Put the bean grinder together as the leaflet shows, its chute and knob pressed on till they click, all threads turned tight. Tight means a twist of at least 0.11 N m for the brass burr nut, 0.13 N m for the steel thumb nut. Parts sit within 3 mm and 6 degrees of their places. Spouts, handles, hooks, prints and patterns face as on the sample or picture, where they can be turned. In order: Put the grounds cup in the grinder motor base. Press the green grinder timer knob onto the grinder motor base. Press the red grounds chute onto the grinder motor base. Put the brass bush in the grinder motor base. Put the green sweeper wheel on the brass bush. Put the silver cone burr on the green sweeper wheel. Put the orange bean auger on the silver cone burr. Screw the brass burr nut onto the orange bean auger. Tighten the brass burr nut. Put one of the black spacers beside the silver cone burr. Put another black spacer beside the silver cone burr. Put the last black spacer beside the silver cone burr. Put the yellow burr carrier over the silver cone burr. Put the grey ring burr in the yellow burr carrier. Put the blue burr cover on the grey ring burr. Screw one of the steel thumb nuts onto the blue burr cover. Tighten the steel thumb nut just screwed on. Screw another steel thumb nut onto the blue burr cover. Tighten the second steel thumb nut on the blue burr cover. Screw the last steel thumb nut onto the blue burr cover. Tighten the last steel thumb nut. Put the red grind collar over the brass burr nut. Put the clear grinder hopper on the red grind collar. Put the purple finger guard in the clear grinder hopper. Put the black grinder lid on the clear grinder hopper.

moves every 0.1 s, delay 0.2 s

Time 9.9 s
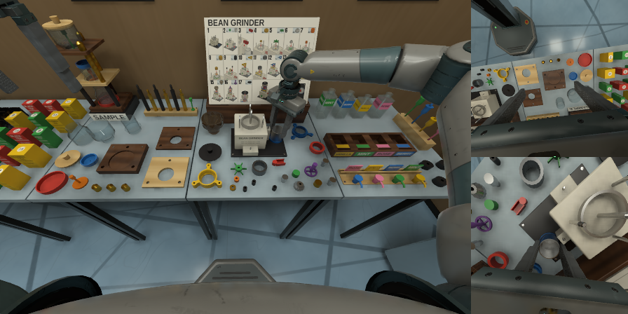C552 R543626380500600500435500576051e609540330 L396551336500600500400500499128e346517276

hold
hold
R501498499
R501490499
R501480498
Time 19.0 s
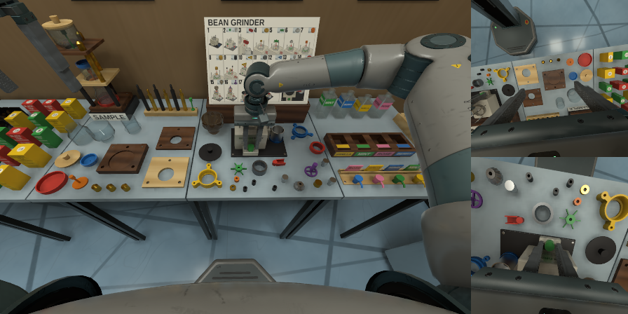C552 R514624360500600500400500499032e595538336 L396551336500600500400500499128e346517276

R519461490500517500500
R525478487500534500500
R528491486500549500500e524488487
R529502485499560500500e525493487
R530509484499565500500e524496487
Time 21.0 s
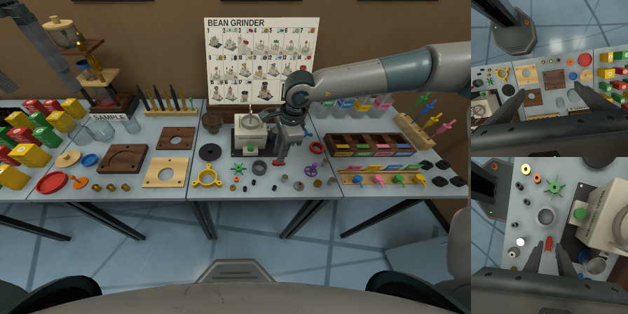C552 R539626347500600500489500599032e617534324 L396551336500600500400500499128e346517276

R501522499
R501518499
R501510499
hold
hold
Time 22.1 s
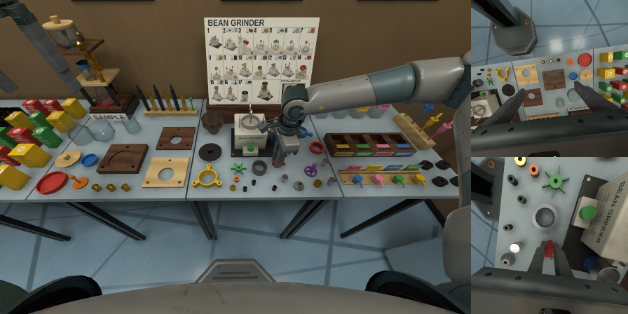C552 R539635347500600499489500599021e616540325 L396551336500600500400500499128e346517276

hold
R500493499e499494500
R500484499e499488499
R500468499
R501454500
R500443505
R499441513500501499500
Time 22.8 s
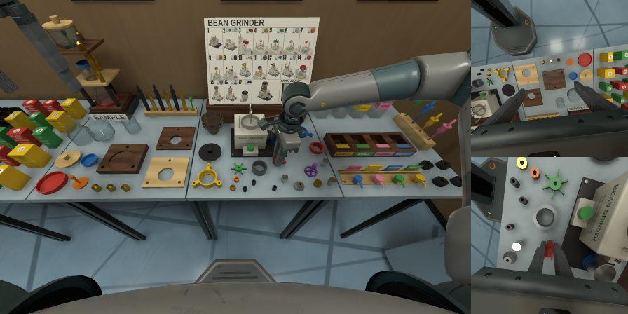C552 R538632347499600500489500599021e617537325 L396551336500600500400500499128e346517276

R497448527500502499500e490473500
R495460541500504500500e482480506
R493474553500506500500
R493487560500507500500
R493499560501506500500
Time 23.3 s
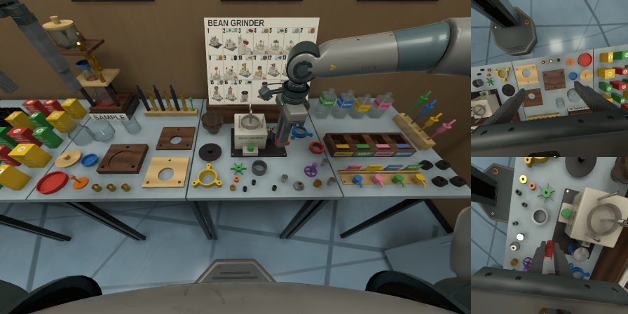C552 R537610357500600499492501600021e613525324 L396551336500600500400500499128e346517276

R493509555501505500500
R495515540
R498518524
R500513511
R501507503
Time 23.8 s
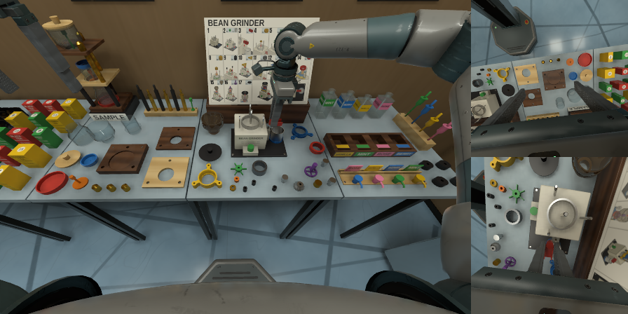C552 R535610377500600498499502600021e604528330 L396552336500600500400500499128e346517276

hold
hold
hold
R500504499
R500508499501500500500
R500511499
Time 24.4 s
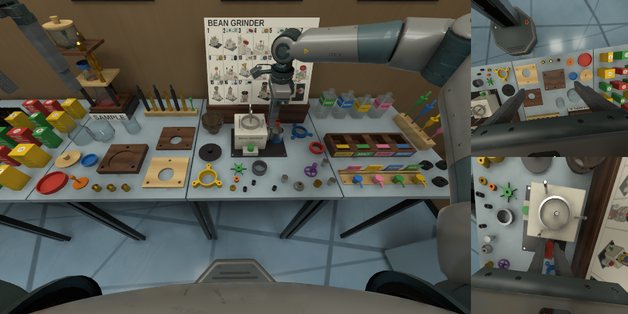C552 R534614380500600500499500600021e603531331 L396552336500600500400500499128e346517276

R501512498
R501512498
R501512499
R501512499
R501513499e496507503
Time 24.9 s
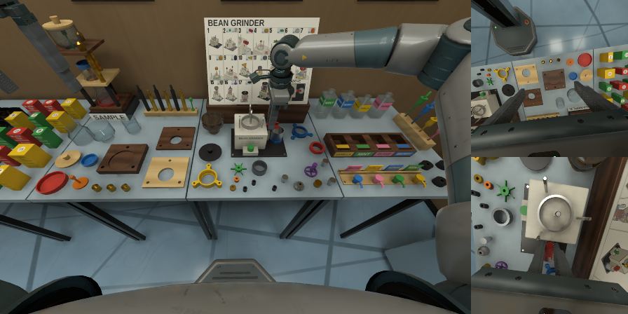C552 R534618380500600500499500600021e603533331 L396552336500600500400500499128e346517276

R501516499e496507503
R501519499
R501519499
hold
hold
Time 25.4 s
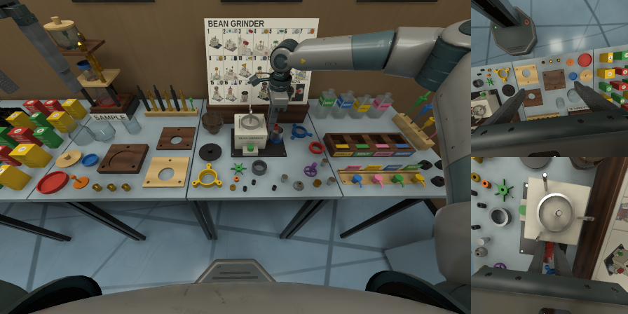C552 R534619381500600501499499600021e603534333 L396551336500600500400500499128e346517277

R501515499
R501510499
R501505499
R501501499
R501499499
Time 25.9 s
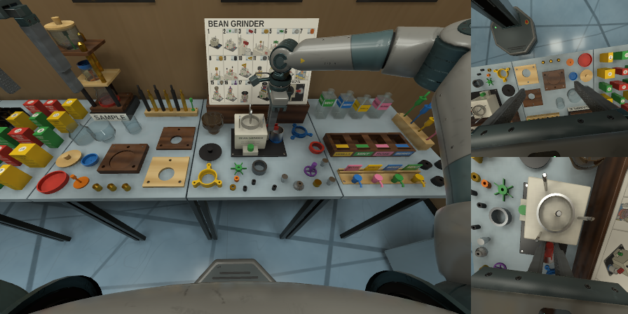C552 R534619381500600500499500600021e602533333 L396552337500600500400500499128e346517277

R501498499
hold
hold
R500498499500500500510
R500498499500500500508
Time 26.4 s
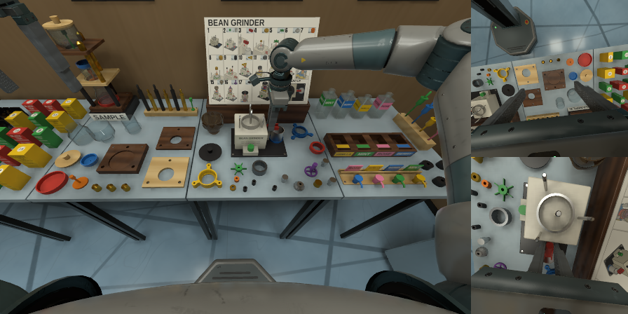C552 R534619380500600500499500600021e603533332 L396551336500600500400500499128e346517276

R500497499
R501492498
R501482498
R501465498
R501450498
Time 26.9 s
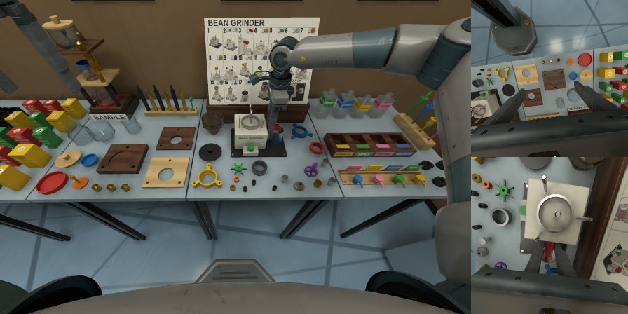C552 R534618380500600500499500600029e603532332 L396551336500600500400500499128e346517276

R499439495e498469493
R495438489e497467492
R488452477500497500500e496472493
R480471465500493500500e495481496
R473493454500489500500e493491500
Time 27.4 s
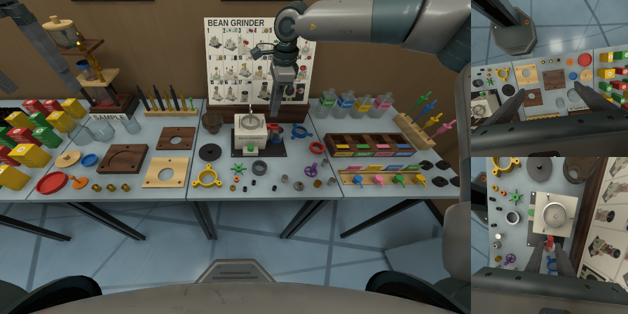C552 R533596377500600501499499600029e603520328 L396551336500600500400500499128e346517276

R468510448499487500500e491499504
R466520445499485500500e488504507
R466525443499484500509e485507509
R466526443500483501500e481507510
R466526442500483501500
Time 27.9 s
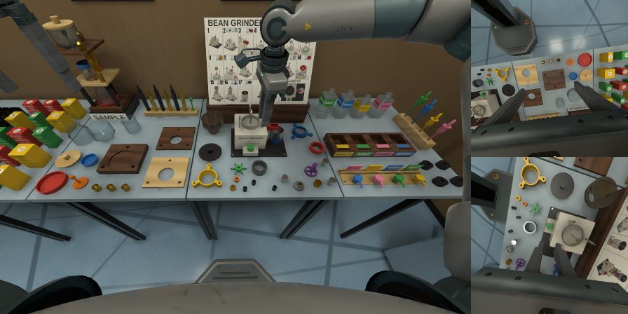C552 R521597360500600501483499599030e601518329 L396551336500600500400500499128e346517276

R466525442499483501500
R466526442499483500500
R466528444499484500500
R467532447500486500500
R472540454499490501500e461520514
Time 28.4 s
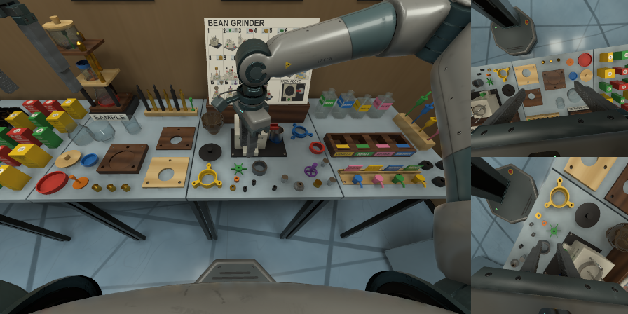C552 R507608337500600501461500592038e591520333 L396551336500600500400500499128e346517276

R479545463500493501500e465526513
R487543475e477528511
R493533486e486525508
R498521494e492516504
hold
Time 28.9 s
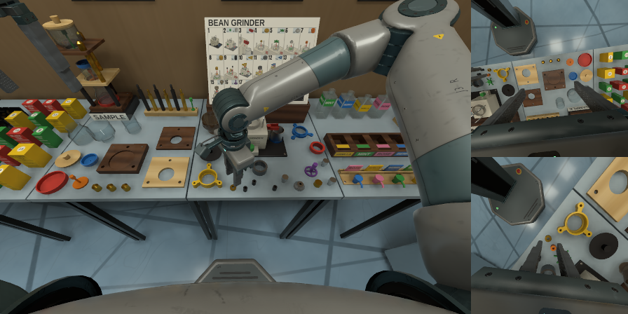C552 R497624322500600501450499586038e577528339 L396551336500600500400500499128e347517276

R501503499
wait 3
R501499499
R501500499
R501504499499500500500
R502509498
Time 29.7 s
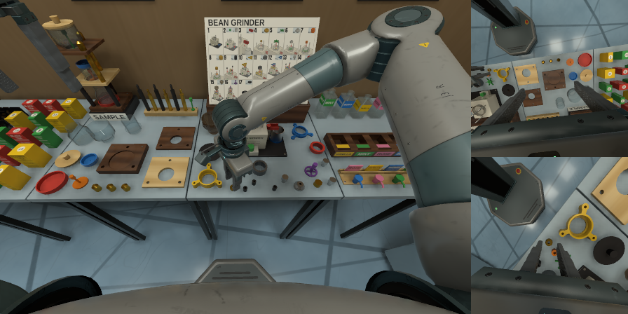C552 R497628321500600501450499586038e575532340 L396551336500600500400500499128e346517276

R502516498
R502520498
R502519499
R501515499
hold
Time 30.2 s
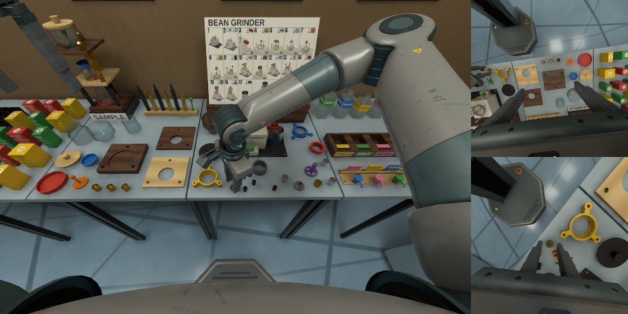C552 R497633321500600499450500586038e575536341 L396551336500600500400500499128e346517276

hold
hold
hold
R501500499500500500481
hold
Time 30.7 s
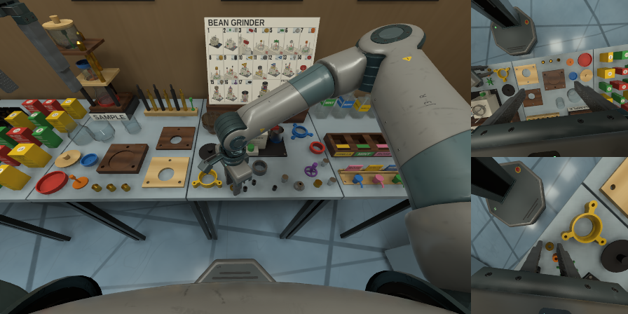C552 R497636321500600500450500586038e574538341 L396551336500600500400500499128e346517276

hold
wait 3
R501492500
R502484503
R504470512
R508460522
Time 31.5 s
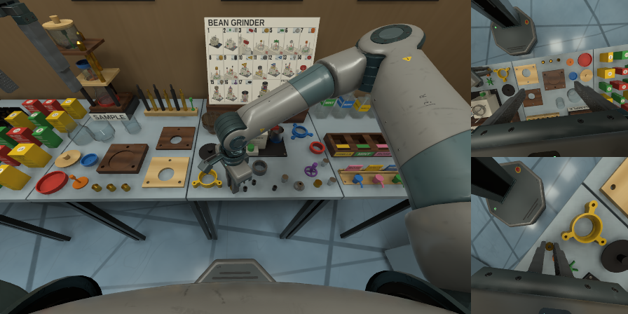C552 R497635321500600499450500586021e575537341 L396551336500600500400500499128e346517276

R511455535e522472491
R514455544e524473490
R516457550
R516460553
R517461554
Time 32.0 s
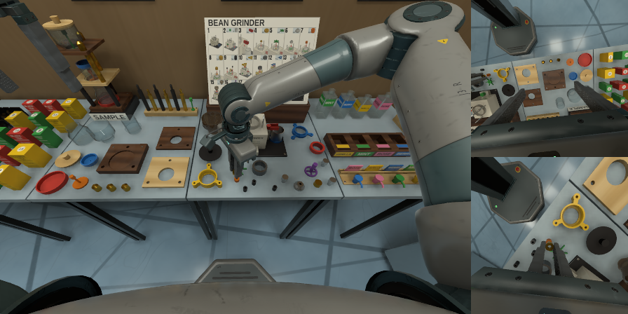C552 R501620333500600499450500586021e583527337 L396551336500600500400500499128e346517276

R517461554
R517461555
R517461555
R517462555e499489497
R517464554
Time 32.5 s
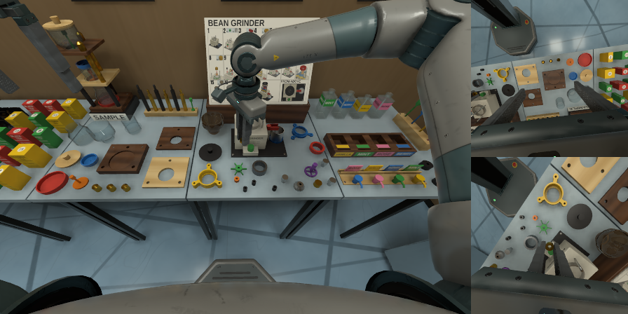C552 R506606353500600499450501586021e588523335 L396552336500600500400500499128e346517276

R516470551
R515479546
R511493533
R507504520
R504508509
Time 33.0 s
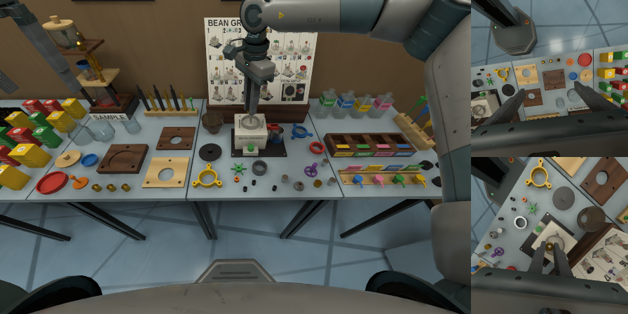C552 R513592376500600499450501586021e587520334 L396552336500600500400500499128e346517276

R502505503
hold
hold
hold
R501503499
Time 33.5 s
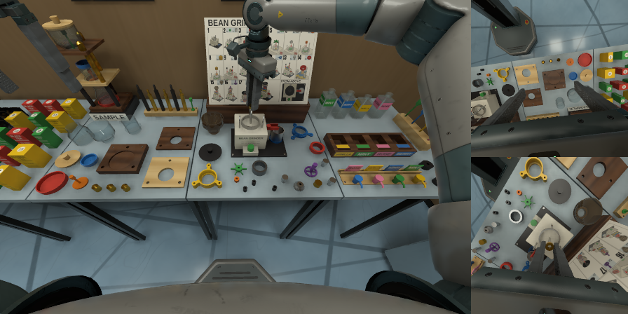C552 R514595380500600499450501586021e587522335 L396551336500600500400500499128e346517276

R501507498501500500500
R501511498
R501513498
R501520499
R502527499
R501533499
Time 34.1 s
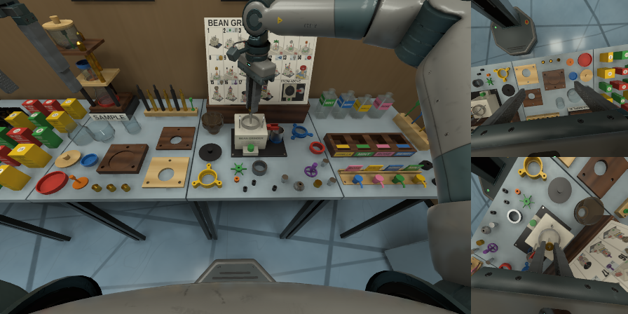C552 R514598380500600500450500586021e587523335 L396552336500600500400500499128e346517276

R501534499e497518505
R501530499
R501522499
R501513498
hold
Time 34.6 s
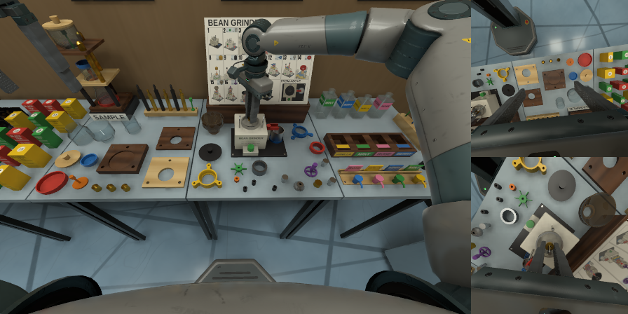C552 R514610380500600500450500586021e587529337 L396551336500600500400500499128e346517276

R501501499
hold
hold
R501500499500500500509
hold
hold
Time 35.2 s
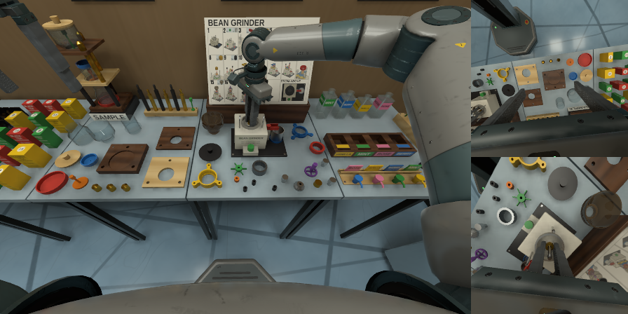C552 R514613380500600500450500586020e587531337 L396551336500600500400500499128e346517276

hold
R501495499
R501488499
R501475499
R501459499
R500450494
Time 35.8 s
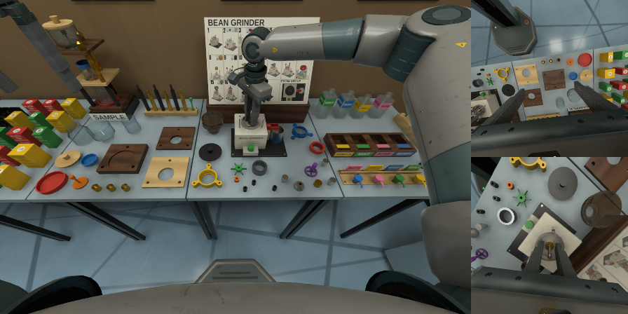C552 R514612380500600500450500586029e587531337 L396551336500600500400500499128e346517276

R498447487
R494459474500497500500e500475493
R490478462500493500500e502482494
R486498450499489500500
R485514444499487500500
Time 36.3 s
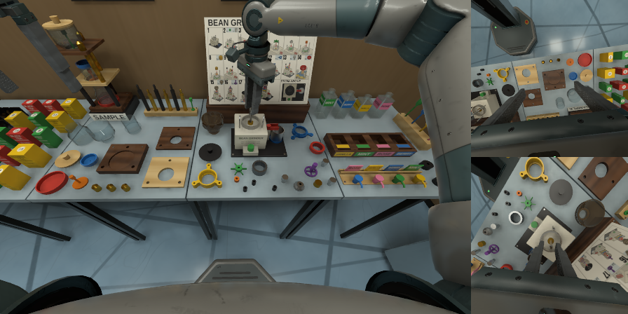C552 R513595377500600501449500586029e588521334 L396551336500600500400500499128e346517276

R484524442500487500513
R484530442500487500500
R485536445499488500500
R487543451499490500500e491518508
R490551462e489526510
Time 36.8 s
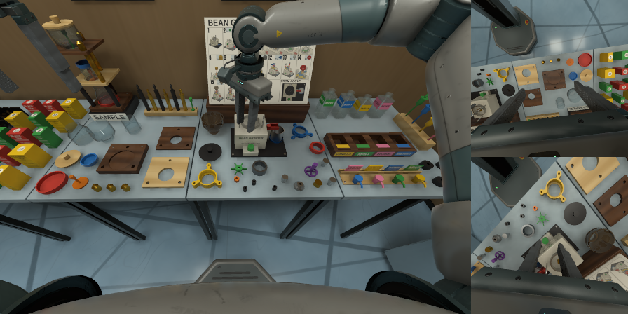C552 R507599356500600501436500577042e588520334 L396551336500600500400500499128e346517276

R494556474e490530510
R497553484499498501500e492532509
R499542492
R500527496
hold
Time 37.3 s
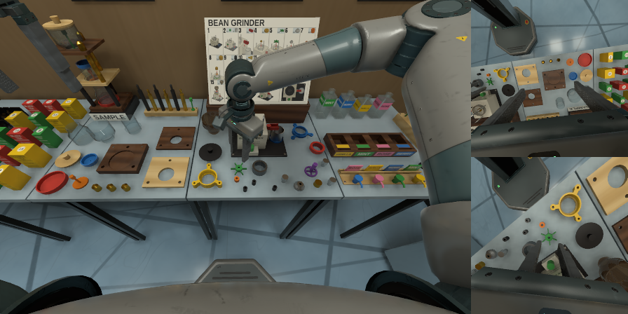C552 R503619342501600500429500571042e585530338 L396551336500600500400500499128e346517276

R501505499
hold
hold
hold
R501503499
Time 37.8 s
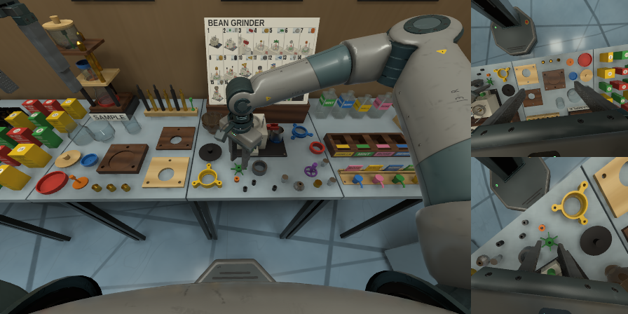C552 R502627341500600500429500570042e584534339 L396551336500600500400500499128e346517276

R501508499
R501515499500501500500
R500518499
R501518499
R501514499
R501508499501500500500
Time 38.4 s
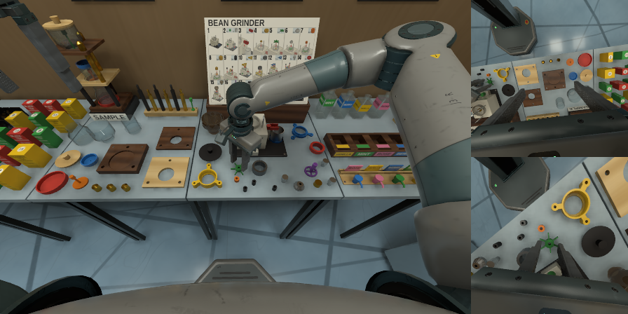C552 R502631341500600500429500571042e583538339 L396551336500600500400500499128e346517276

hold
hold
hold
hold
R501499499500500500480
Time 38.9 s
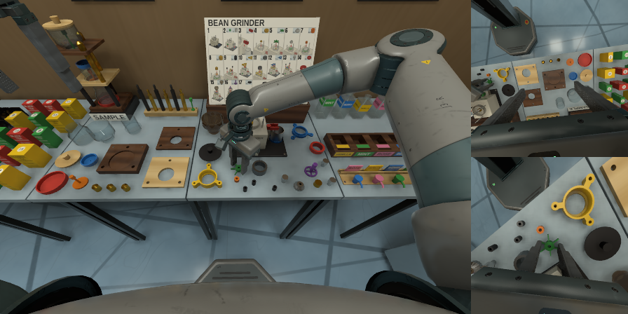C552 R502634341500600500429500571042e583539339 L396551336500600500400500499128e346517276

hold
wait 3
R501499500500500500497
hold
hold
hold
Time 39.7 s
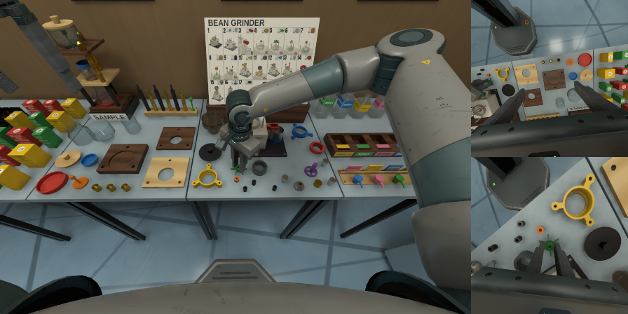C552 R502634341500600500429500571025e583539339 L396551336500600500400500499128e346517276

R501492498
R501483498
R501465499
R501450500e505469494
R502439505e506464492
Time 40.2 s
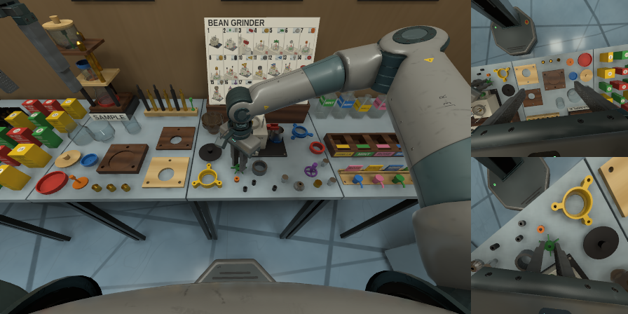C552 R502630341500600500429500571025e584537339 L396551336500600500400500499128e346517276

R505435511e508462490
R508439523e510468490
R512444534e510473490
R515452545
R517459552
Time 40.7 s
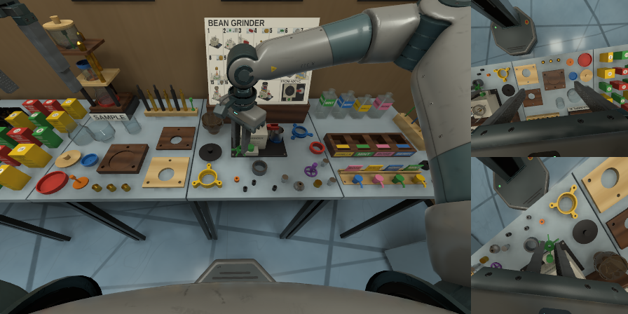C552 R504606347500600500429500571025e587523335 L396551336500600500400500499128e346517276

R519464556
R519468557
R519474555
R517483550
R513496537
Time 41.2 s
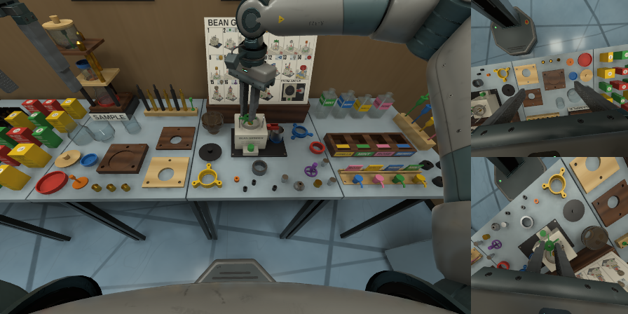C552 R510592367500600499429500571025e589519334 L396551336500600500400500499128e346517276

R508506522
R504508510
R502505503
hold
R501500499
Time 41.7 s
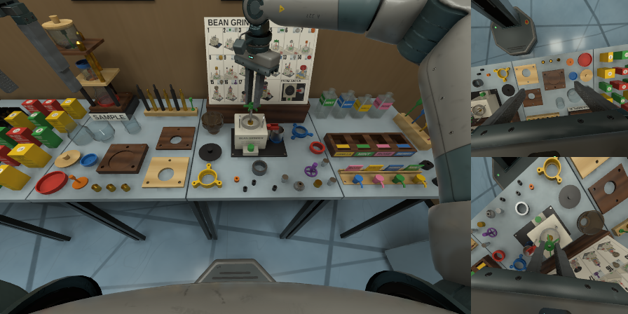C552 R514592379500600500429500571025e587522335 L396551336500600500400500499128e346517276

hold
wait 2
R501503499
R500507499500500501500
R500510499
R501512499e499505502
